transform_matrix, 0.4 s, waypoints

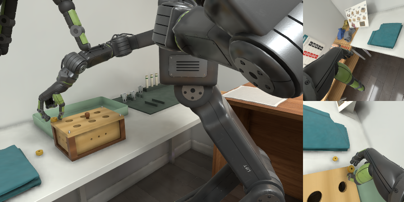R 518 93 885, -1 1 -100, 96 29 0, 31, tips 15 24 124, 23 70 126, 7 70 125, -10 40 66, -22 39 59. L 203 481 1174, -1 0 -100, -94 -34 1, 96, tips 15 12 123, 21 -106 124, 4 -106 125, -13 -107 122, -28 -104 102. Base. Camera -26 768 1192, 22 -92 -31, -97 -22 -3
right matrix: -0.291 0.957 -0.005 0.518 0.957 0.291 0.006 0.093 0.007 -0.003 -1.000 0.885; gripper: 0.031; thumb: 0.015 0.024 0.124; index: 0.023 0.070 0.126; middle: 0.007 0.070 0.125; ring: -0.010 0.040 0.066; little: -0.022 0.039 0.059
left matrix: 0.339 -0.941 -0.008 0.203 -0.941 -0.339 -0.002 0.481 -0.001 0.008 -1.000 1.174; gripper: 0.096; thumb: 0.015 0.012 0.123; index: 0.021 -0.106 0.124; middle: 0.004 -0.106 0.125; ring: -0.013 -0.107 0.122; little: -0.028 -0.104 0.102
base: 0.000 0.000 0.000

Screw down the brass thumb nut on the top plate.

right matrix: -0.290 0.957 -0.004 0.517 0.957 0.290 0.006 0.095 0.007 -0.002 -1.000 0.882; index: 0.023 0.071 0.125; middle: 0.007 0.071 0.126; ring: -0.010 0.041 0.066; little: -0.021 0.039 0.060
left matrix: 0.340 -0.941 -0.007 0.203 -0.941 -0.340 -0.003 0.481 0.000 0.008 -1.000 1.174
